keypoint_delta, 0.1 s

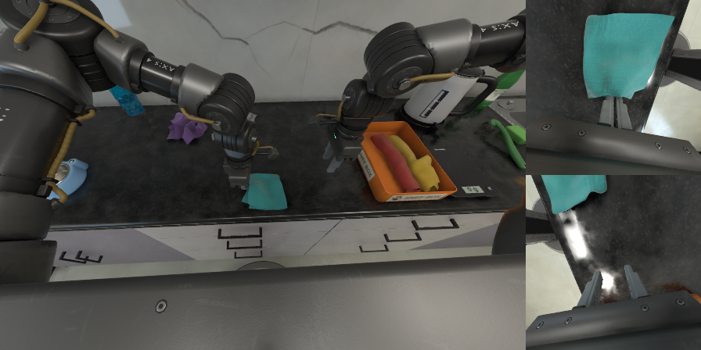R 200 418 328, -5 100 0, -5 0 100, 40. L -58 475 283, 0 100 0, -6 0 -100, 2. Base. Head -3 56. Camera 521, 0 83 56, 100 0 0

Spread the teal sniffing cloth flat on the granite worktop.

R500500500 L500468504501500504500500495
